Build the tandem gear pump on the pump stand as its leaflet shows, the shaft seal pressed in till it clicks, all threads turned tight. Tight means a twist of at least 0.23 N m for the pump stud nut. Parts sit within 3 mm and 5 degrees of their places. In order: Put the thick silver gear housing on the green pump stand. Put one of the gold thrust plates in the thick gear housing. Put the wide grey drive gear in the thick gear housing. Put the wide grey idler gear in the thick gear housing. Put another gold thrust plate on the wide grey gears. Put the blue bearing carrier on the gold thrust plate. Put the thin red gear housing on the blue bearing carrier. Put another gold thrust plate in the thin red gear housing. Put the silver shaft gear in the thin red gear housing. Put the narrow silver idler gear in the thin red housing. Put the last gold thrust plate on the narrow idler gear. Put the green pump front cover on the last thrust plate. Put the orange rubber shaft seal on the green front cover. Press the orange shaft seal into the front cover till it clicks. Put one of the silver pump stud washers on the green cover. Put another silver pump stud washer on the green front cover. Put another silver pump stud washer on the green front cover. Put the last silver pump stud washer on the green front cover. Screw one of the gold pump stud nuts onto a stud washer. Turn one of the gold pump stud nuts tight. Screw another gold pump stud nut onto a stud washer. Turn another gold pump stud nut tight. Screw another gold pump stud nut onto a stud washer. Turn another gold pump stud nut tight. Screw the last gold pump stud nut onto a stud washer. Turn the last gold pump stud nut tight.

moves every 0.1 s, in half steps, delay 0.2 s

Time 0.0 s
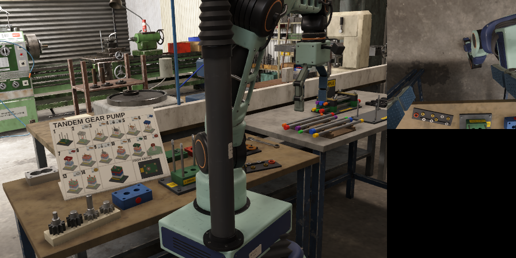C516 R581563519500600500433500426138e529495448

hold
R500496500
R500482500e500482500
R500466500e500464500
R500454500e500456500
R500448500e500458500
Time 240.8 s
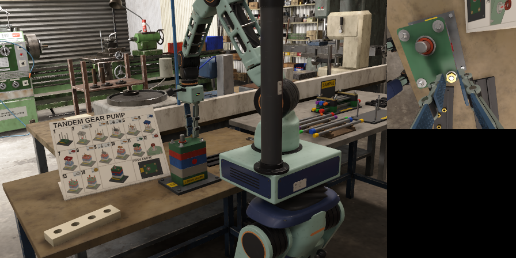C516 R493603607500600500433500575026e520477546

R500500500500386500500
R500500500500386500500
R500500500498384500500
R500500500498386500500
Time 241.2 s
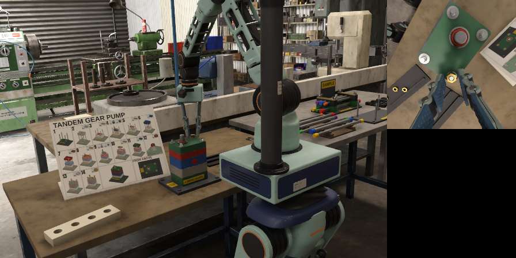C516 R493603607500600501400500500026e525476549

R500500500500386500500
R500500500500386500500
R500500500500388500500
R500500500500388500500
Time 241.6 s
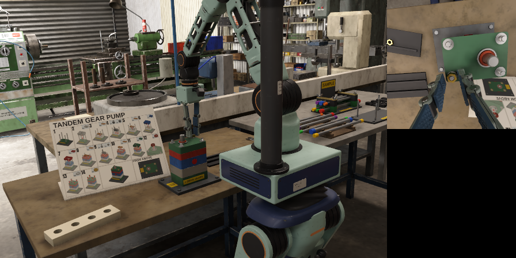C516 R493603607500600500436500423026e530476552

R500500500500384500500e513500508
R500500500500386500500
R498502500500388500500
R500502500500388500500
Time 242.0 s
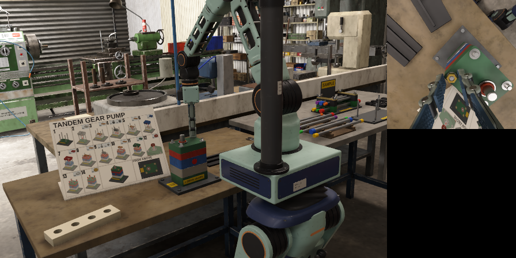C516 R493603607500600500516500401026e533476554

R500500500500386500500
R500500500500394500500
R500500500500436500500
R500500500500478500500
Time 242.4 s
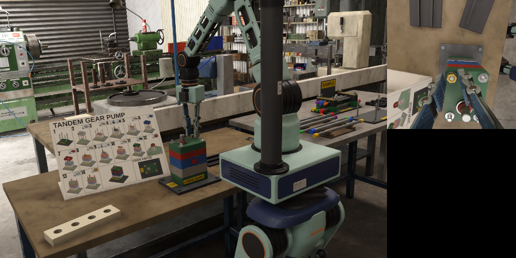C516 R492603607500600500585500448026e537476557

hold
hold
R502500500500512500488
R502500500500526500500
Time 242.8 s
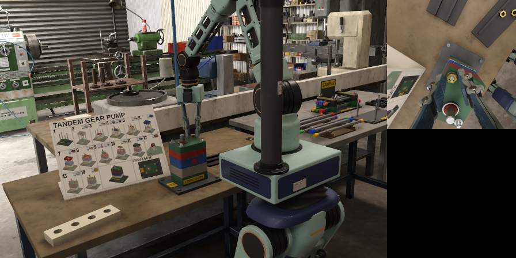C516 R492603607500600500597500475026e539477558

R500500500500562500500
R500500500500596500500
R500500500500612500500
R500500500500614500500
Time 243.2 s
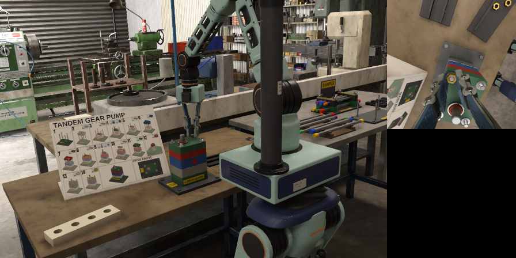C516 R493603607500600500588500453017e538476558

R500500500500614500497
R500500500500614500500
R500500500500616500500
R500500500500616500500
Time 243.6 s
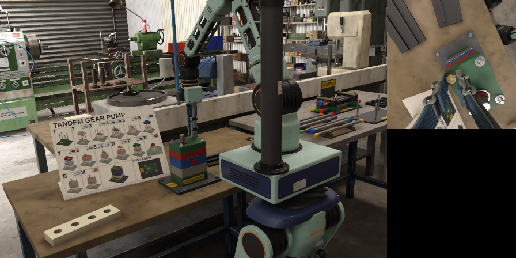C516 R493603607500600500523500403016e534476555

R500500500500614500500
R500500502500614500500
R500500502500616500500
R500500502500614500500
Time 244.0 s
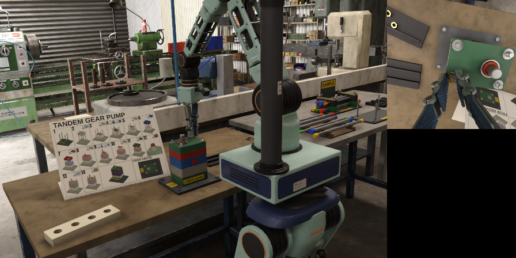C516 R493603607500600500440500420016e530476552

R500500502500616500500
R500500502500616500500
R502500502500614500500e473502481
R502500502500616500500
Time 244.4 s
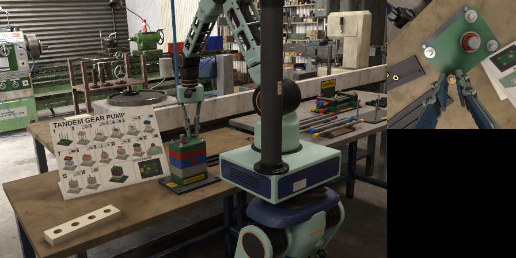C516 R493604607500600500400500494016e525477549

R502500502502616500500
R502500502502614498500
R502500502500616498500
R502500500500614500500
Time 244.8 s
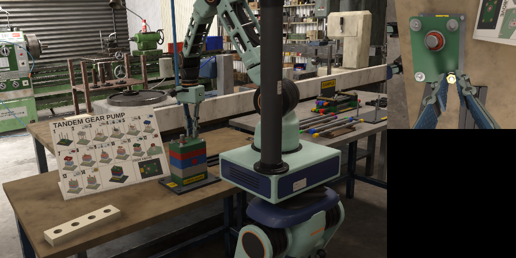C516 R492604607499600500430499572016e520477546

R502500500500614500500
R502500500500616500500
R502500500500616498500
R502500500500606498500
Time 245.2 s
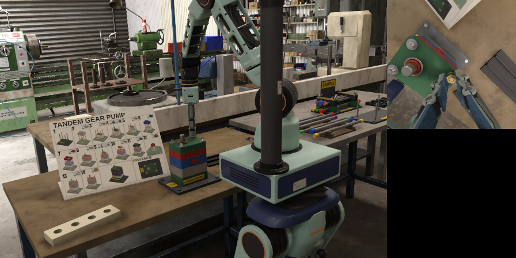C516 R492604607499600500510500600016e514479542

R502500500500568500500
R502500500500524500500
hold
hold
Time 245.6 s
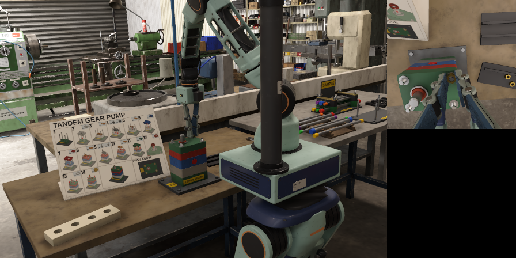C516 R493604607499600500573500569016e509481539

R502500500500490498510
R502500500500474498500
R500500500500438500500
R498500498500404500500
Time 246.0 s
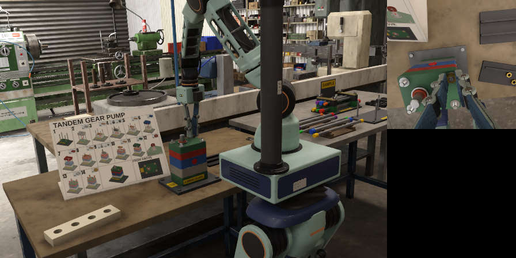C516 R493604608500600500572500569017e509481539

R500498498500390500500
R500498500500388500500
R500500500500386500500
R500500500500386500500
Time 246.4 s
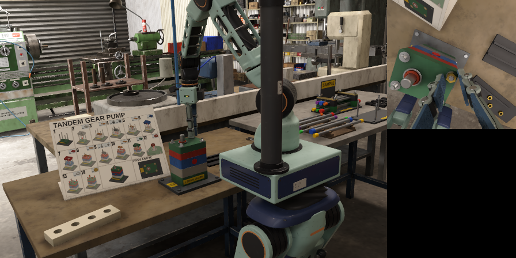C516 R493604607500600500518500598026e514479542

R500500500500386500500
R500500500500386500500
R500500500500386500500
R500500500498388500500
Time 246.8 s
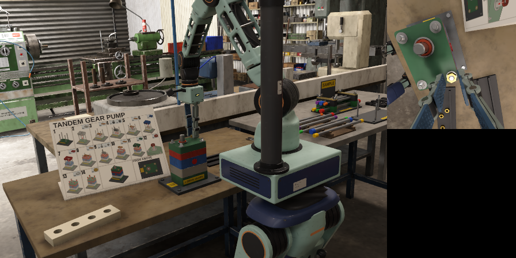C516 R493604607500600501437500578026e520477545

R500500500498388500500
R500500502500388500500
R500500500500388500500
R500500500500388500500
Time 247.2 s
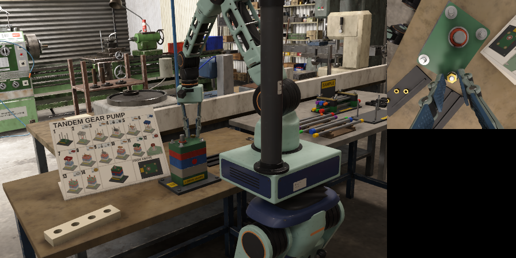C516 R493604607500600500400500503026e525476549

R500500500500388500500
R500500500500386500500
R500500500500386500500
R500500500500386500500
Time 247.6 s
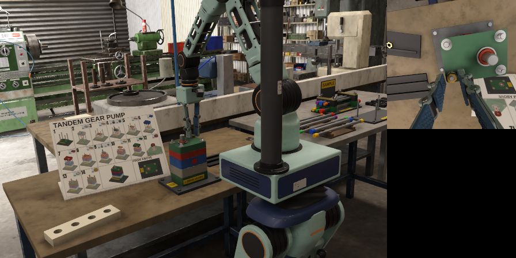C516 R493604607500600501432500427026e529476552

R500500500500386500500
R500500500500386500500
R500500500500386498500e512502510
R500500500500386498500
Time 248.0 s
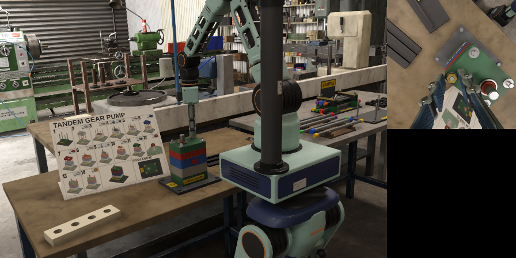C516 R493603607500600501511501401026e534476555

R500500500498388500500
R502500500498396500500
R500500500500436500500
R500500498500476500500
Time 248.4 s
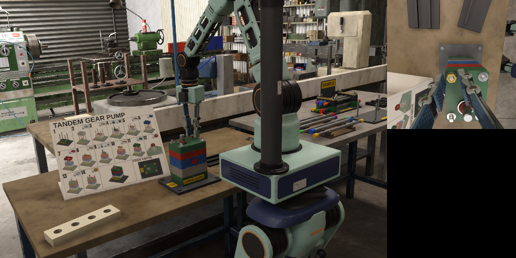C516 R492603607500600500583500444026e537476558

R500500500
hold
R500500500500504500486
R500500500500510500500
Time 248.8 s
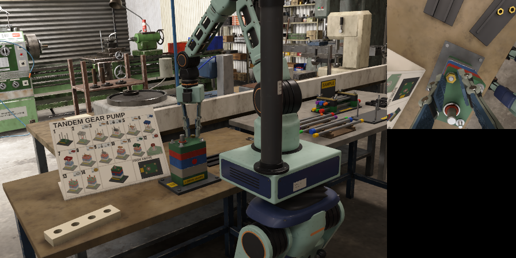C516 R493604607500600500596500470026e539477559

R500500500500524500500
R500500502500558500500
R498500500502588500500
R498500500502602500500
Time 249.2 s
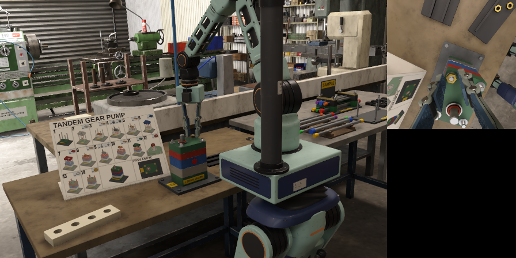C516 R493604607500600500592500462026e538477558

R498500500500606500500
R498500500500606502500
R498500500500606500492
R498500502500606500500
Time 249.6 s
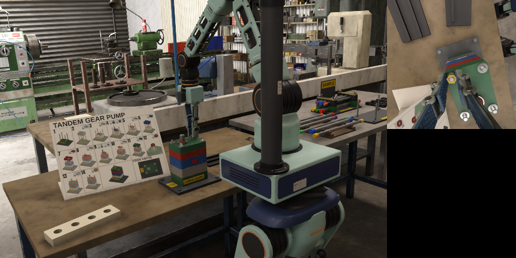C516 R493604607500600500544500410018e535476556

R498500502500606500500
R498500502502606500500
R498500502502606500500
R498500502502606500500
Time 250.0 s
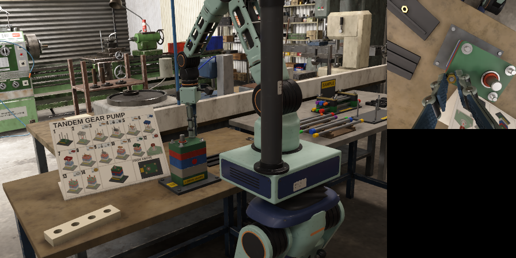C516 R493604607500600500466500406018e531476553

R497500504502606500500
R499500504502606500500
R499498504502604500500e476502484
R499498504502582500500
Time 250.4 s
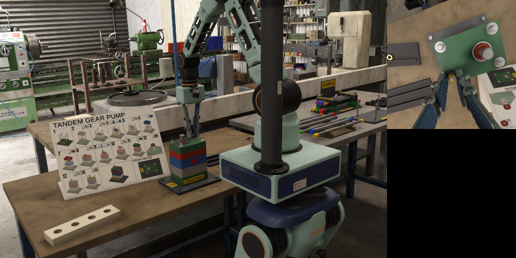C516 R493604607500600500409500458018e527476551

R499498504502560500500
R499498504502550500500
R501498504502548500500
R501498504502546500500
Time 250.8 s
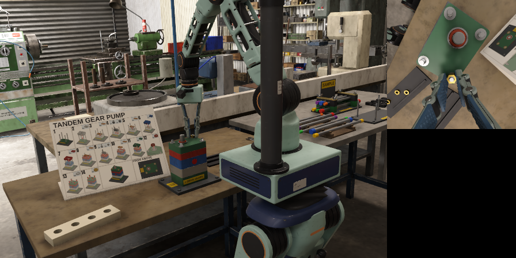C516 R492604607500600500402500520018e523477548

R501498504502548500500
R501498504502548500500
R501498504502548500500
R502498502502548500500
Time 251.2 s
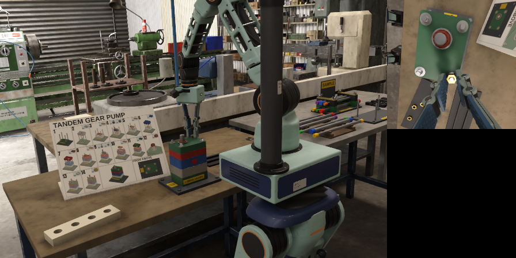C516 R492604607500600500415500553018e521477547

R502498502502550500500
R502498502502550500500
R502498502502546500500
R502498502502534500500
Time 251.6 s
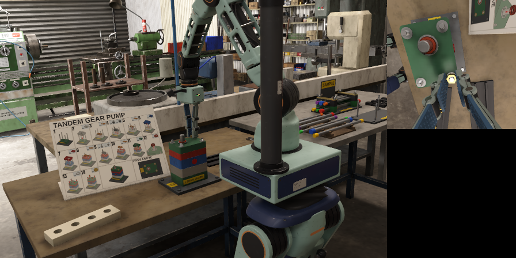C516 R492604607500600500440500580018e519478545

R500500500500488500500
hold
hold
hold
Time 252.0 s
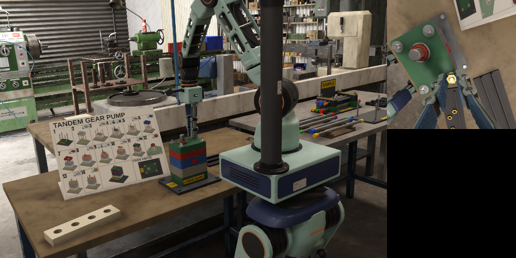C516 R492604607500600500454500589018e518478545

R500500500500500500504
R500500500500496500510
R500500500500488500509
R502500500500468500500
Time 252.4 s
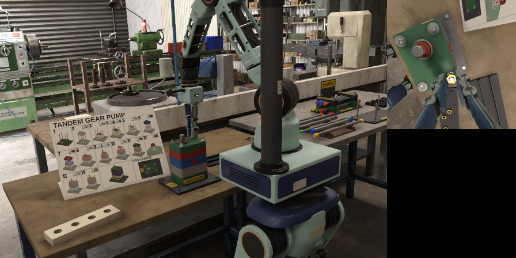C516 R492604607500600500450500587017e518478545

R502500500500432500500
R502500500500404500500
R500500500500396500500
R500500498500394500500
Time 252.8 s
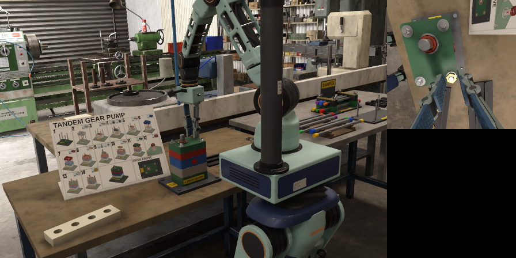C516 R492604607500600500428500569026e520477546

R500500500500394500500
R500498500498394500500
R500498500498394500500
R500500500500394500500
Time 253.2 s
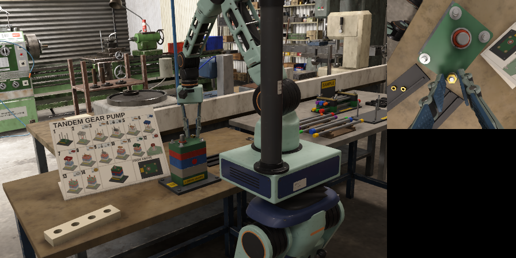C516 R493604607500600500400500497026e525476549

R500500500500394502500
R500500500500410500500
R500500500500452500500
hold
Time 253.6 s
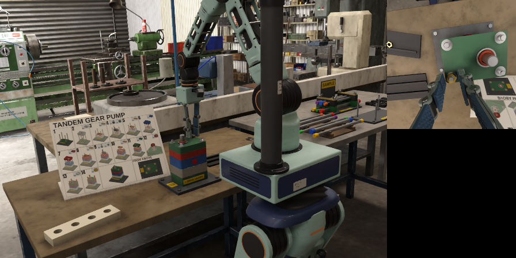C516 R492604607500600500433500426026e529476552

hold
R500500500500510500486
R500500500500520500500
R500500500500534500500
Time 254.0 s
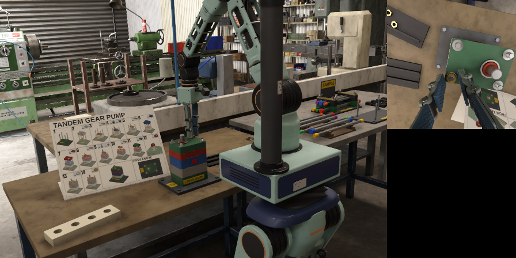C516 R493604607500600500450500413026e530476553

R500500500500544500500
R500500500500548500500
R500500500500546500500
R500500500500480500490
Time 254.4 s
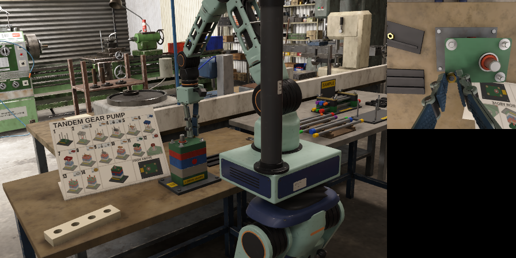C516 R493604607500600500432500427019e529476552

hold
hold
hold
hold
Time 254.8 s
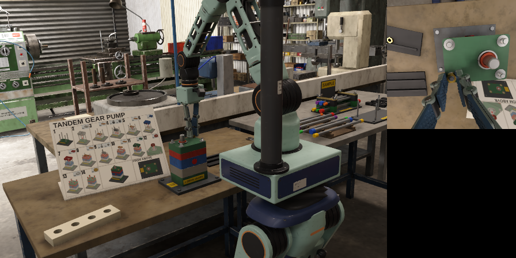C516 R493604607500600500431500428018e529476552

R500500500500490500510
R500500500500474500508
R500500500500442500500
R500500500500410500500
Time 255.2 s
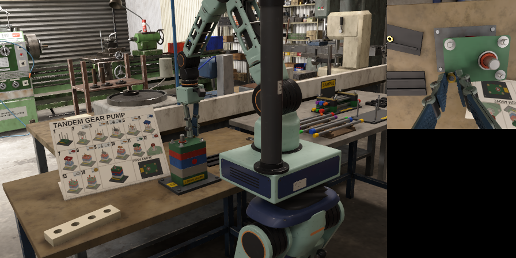C516 R492604607500600500433500426020e529476552

R500500500500396500500
R500500500500396500500
R500500500500392500500
R500500500500394500500
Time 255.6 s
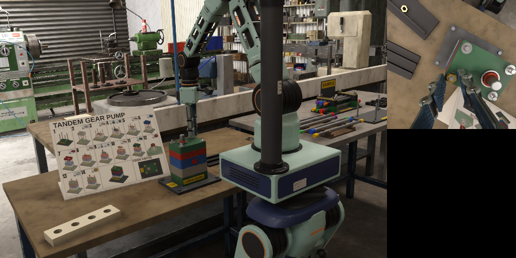C516 R492604607500600500485500401026e532476554

R500500500500394500500
R500502500500396500500
R500502500500392500500
R500500500500398500500
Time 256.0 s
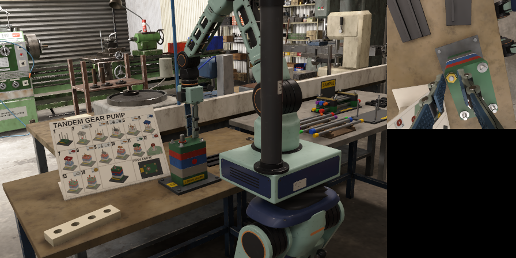C516 R492604607500600500561500421026e536476557

R500498500500438500500
R500500500500480500500
hold
hold
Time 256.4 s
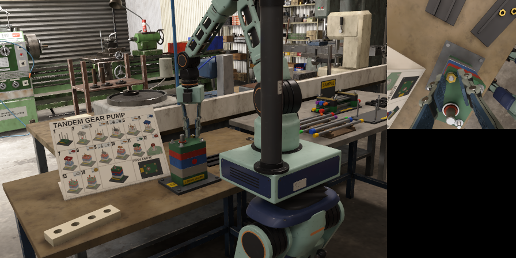C516 R493604607500600500597500475026e540477559

R500500502500510500486
R500500502500522500500
R500500500500534500500
R500500500500544500500
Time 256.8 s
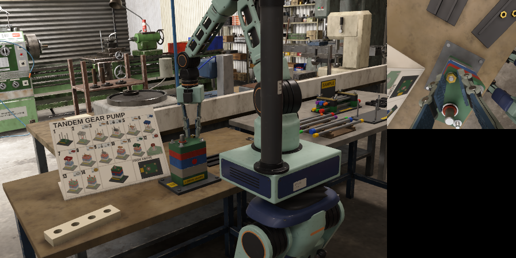C516 R493604607500600500597500474023e539477560

R500500500500548500500
R500500500500546500500
R500500500500536500492
R500500500500522500500
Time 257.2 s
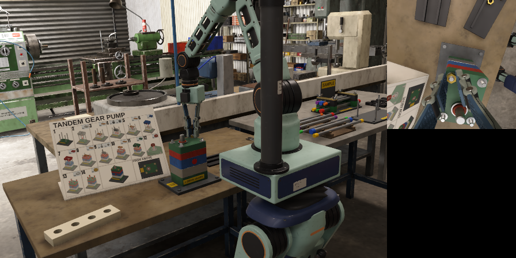C516 R493604607500600500585500447018e538476559

R500498500500516500504
R500498500500514500500
R500498500500514500500
R500498500500518500500
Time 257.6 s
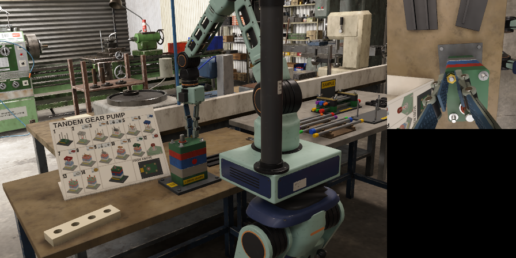C516 R493604607500600500572500430016e537476558

R500498500500530500504
R500500500500500500500
hold
hold
